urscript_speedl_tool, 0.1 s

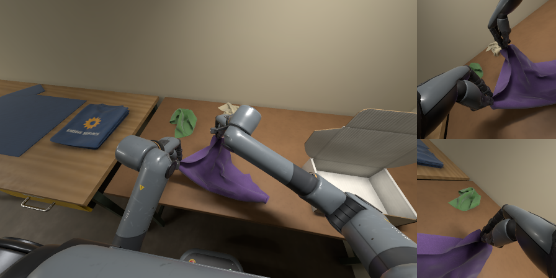R 44 473 436, -13 99 6, -19 -8 98, 0, tips 15 43 124, 24 49 124, 6 51 125, -13 48 121. L -118 479 320, 8 100 4, -21 6 -98, 0, tips 17 -36 125, 24 -51 125, 6 -50 126, -13 -47 121. Base. Head 9 49. Camera 625, 0 75 66, 100 0 0

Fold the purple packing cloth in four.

speedl(in_tool([-0.120, -0.008, -0.159, -0.16, 0.10, 0.13]), a=5) # right
rq_move(255) # right
set_thumb([0.000, 0.000, 0.000]) # right
set_index([0.000, 0.000, 0.000]) # right
set_middle([0.000, 0.000, 0.000]) # right
set_ring([0.000, 0.000, 0.000]) # right
speedl(in_tool([0.067, -0.115, -0.136, 0.16, 0.14, -0.01]), a=5) # left
rq_move(254) # left
set_thumb([0.000, 0.000, 0.000]) # left
set_index([0.000, 0.000, 0.000]) # left
set_middle([0.000, 0.000, 0.000]) # left
set_ring([0.000, 0.000, 0.000]) # left
set_base([0.000, 0.000, 0.00])
set_head([0.00, 0.00])
